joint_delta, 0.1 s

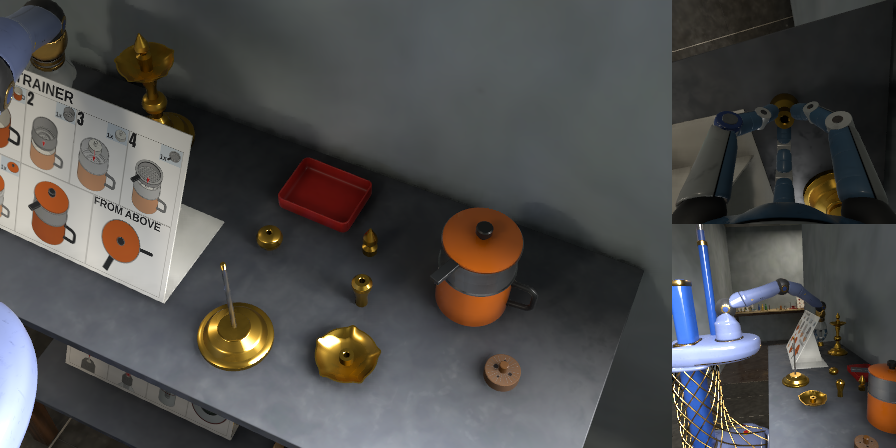R joints -10 67 20 58 -7 50 65, 653 260 46, 6 24 -97, 73 -68 -12, 16, tips 0 -15 146, 15 8 146, -14 8 146. Torso joints 586. Base. Camera -218 -765 1296, 54 27 -79, 44 -90 -1

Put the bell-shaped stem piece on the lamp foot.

R502492501503501504500485t500512495i485492492m513491492 B500500500
